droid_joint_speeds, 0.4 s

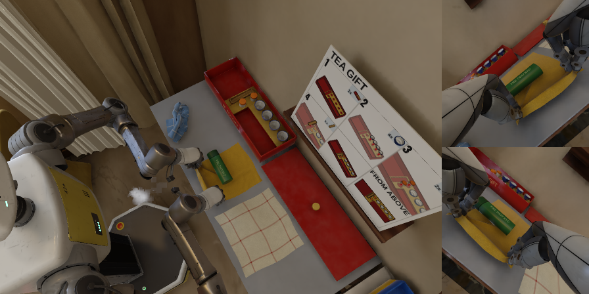R joints 41 42 -81 130 9 -89 89, 481 -80 46, 0 0 -100, 99 11 0, 0, tips 18 45 135, 26 56 136, 6 55 137, -11 52 131. L joints 30 36 -68 129 5 -92 75, 484 84 45, 0 0 -100, -99 10 0, 0, tips 17 -44 135, 19 -57 136, 6 -52 136, -11 -51 132. Torso joints 761. Base. Camera 448 -347 1169, 14 37 -92, 88 -48 -6

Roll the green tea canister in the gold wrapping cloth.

[0.13, 0.03, 0.08, 0.00, 0.18, 0.00, -0.02, 1.00, 0.000, 0.000, 0.000, 0.000, 0.000, 0.000, 0.000, 0.000, 0.000, 0.000, 0.000, 0.000, 0.10, -0.01, 0.11, 0.00, 0.15, -0.07, -0.04, 1.00, 0.000, 0.000, 0.000, 0.000, 0.000, 0.000, 0.000, 0.000, 0.000, 0.000, 0.000, 0.000, -0.002, 0.000, 0.000, 0.000]
